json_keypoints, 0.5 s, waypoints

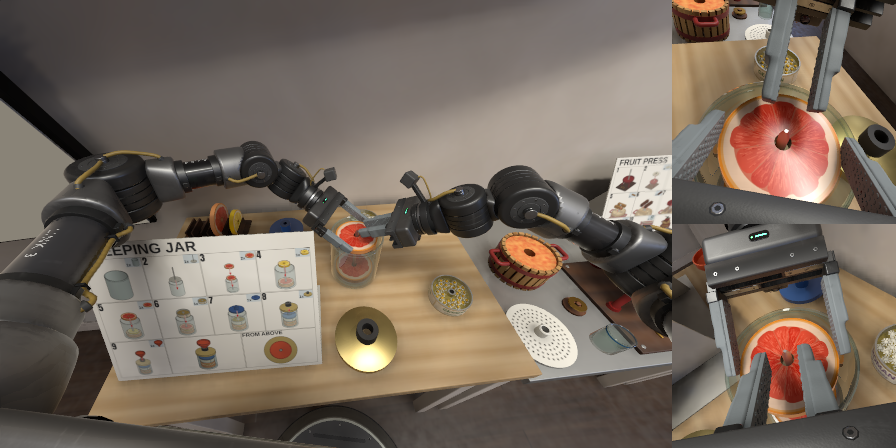R 516 -30 184, 27 78 -56, 95 -33 0, 24. L 525 -4 155, -29 -82 -50, -94 33 0, 97. Base. Head 5 45. Camera 132 8 579, 70 6 -71, 9 -100 0
{"right": {"points": [483.7, -124.1, 250.8, 495.2, -22.9, 183.6, 536.7, -37.2, 183.5]}, "left": {"points": [559.1, 94.3, 214.5, 469.4, 15.5, 154.9, 579.7, -23.0, 154.4]}, "base": [0.0, 0.0, 0.000], "head": [0.091, 0.789]}

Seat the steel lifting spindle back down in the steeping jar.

{"right": {"points": [488.4, -110.5, 246.6, 500.2, -9.3, 179.4, 541.7, -23.8, 179.3]}, "left": {"points": [558.4, 93.9, 215.6, 470.5, 14.4, 155.7, 578.0, -22.7, 155.1]}, "base": [0.1, 0.0, -0.001]}
